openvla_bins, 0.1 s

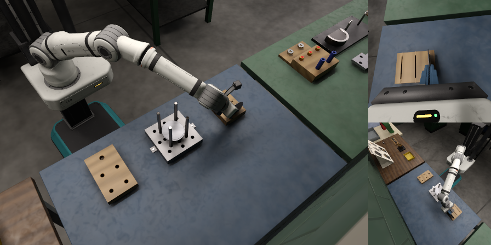R 192 -58 1078, 48 12 87, 59 69 -42, 1. Base. Camera 960, 2 -54 -84

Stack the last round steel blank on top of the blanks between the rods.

127 123 118 124 134 128 1 128 128 128
